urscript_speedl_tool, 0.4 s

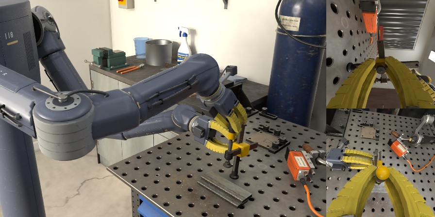R 207 410 847, 52 76 39, 63 -4 -77, 18. L 234 517 914, 67 6 -74, 13 -99 4, 21. Camera 618, 0 39 92, 100 0 0

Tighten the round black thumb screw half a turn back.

speedl(in_tool([0.035, 0.007, -0.036, -0.51, -0.01, 0.44]), a=5) # right
rq_move(255) # right
speedl(in_tool([-0.003, 0.056, -0.004, -0.01, 0.00, 0.00]), a=5) # left
rq_move(171) # left
